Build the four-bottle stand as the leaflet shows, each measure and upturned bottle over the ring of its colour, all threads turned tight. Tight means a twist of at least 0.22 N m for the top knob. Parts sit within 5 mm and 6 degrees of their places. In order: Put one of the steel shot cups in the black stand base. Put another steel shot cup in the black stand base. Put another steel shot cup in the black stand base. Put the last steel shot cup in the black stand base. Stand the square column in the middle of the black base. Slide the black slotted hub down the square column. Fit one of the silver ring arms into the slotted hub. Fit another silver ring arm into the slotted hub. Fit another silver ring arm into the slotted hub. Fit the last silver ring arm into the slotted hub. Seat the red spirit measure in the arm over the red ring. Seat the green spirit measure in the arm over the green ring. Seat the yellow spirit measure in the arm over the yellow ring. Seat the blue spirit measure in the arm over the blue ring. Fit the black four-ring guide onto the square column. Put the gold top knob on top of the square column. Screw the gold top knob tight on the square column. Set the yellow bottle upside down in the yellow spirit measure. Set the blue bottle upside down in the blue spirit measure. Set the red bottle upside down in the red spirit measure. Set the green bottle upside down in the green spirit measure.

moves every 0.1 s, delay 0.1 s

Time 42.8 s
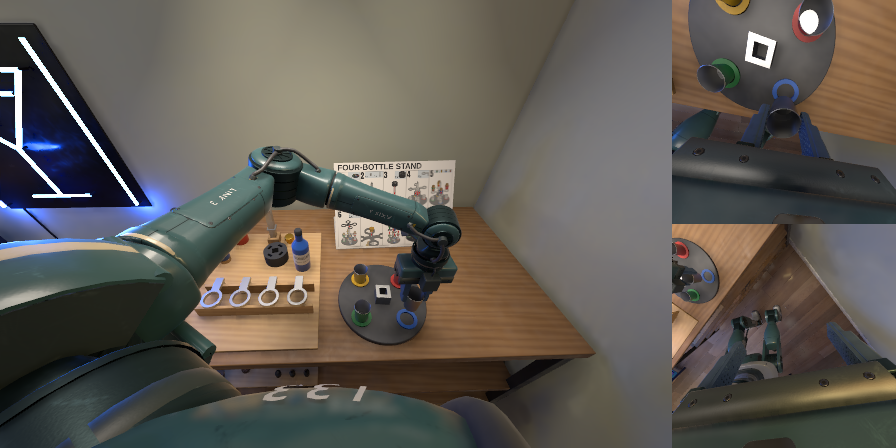C540 R595538257501600500586500449110e609496184 L547625328499600499600501502039e476550339 E530540

L498521501
L499510501
hold
hold
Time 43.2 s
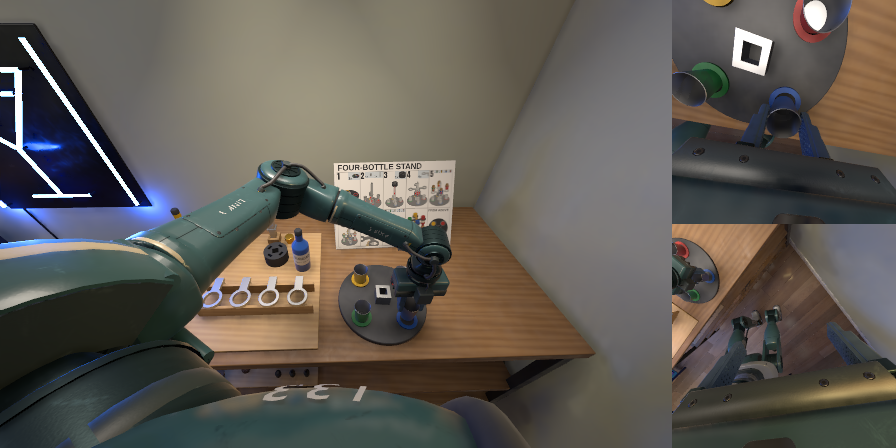C540 R595538257500600500586500449110e609496184 L547635328500600500600500502039e477555338 E530540

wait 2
L502505500
L503510499
L502513499
L500511500500500500521
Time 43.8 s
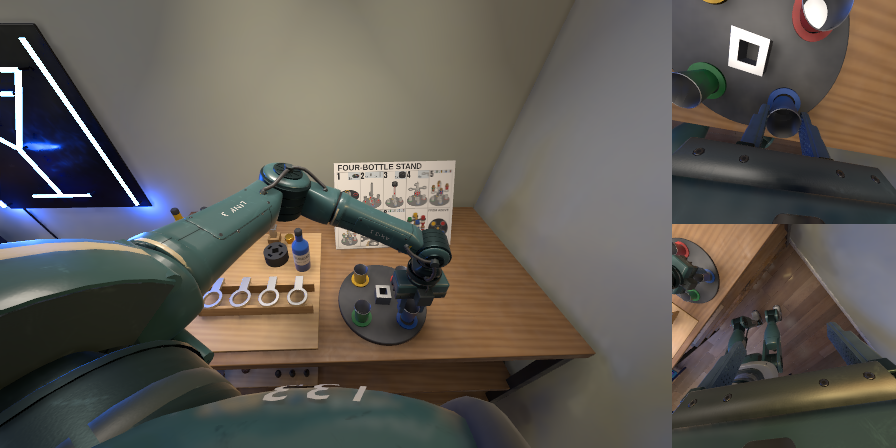C540 R595538257500600500586500449110e609496184 L547637328500600500600500502039e478556338 E530540

L500506500
hold
hold
hold
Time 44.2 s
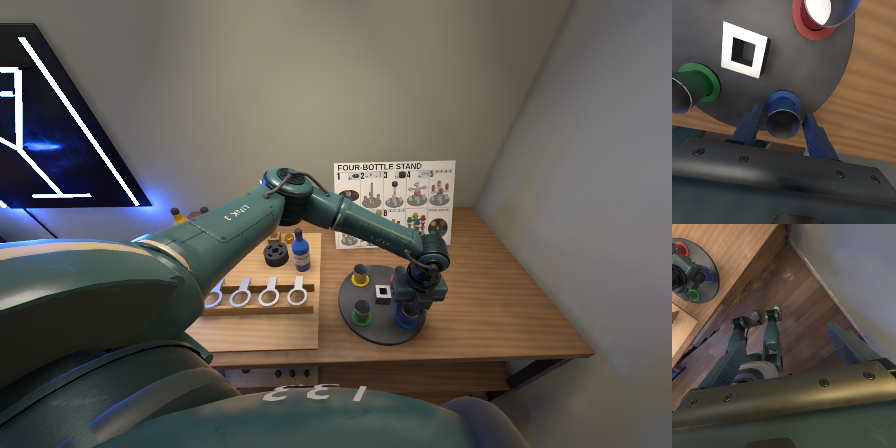C540 R595538257500600500586500449110e609496184 L548640328500600500600500502058e478558337 E530540

hold
L500498500
L500487500
L497474502
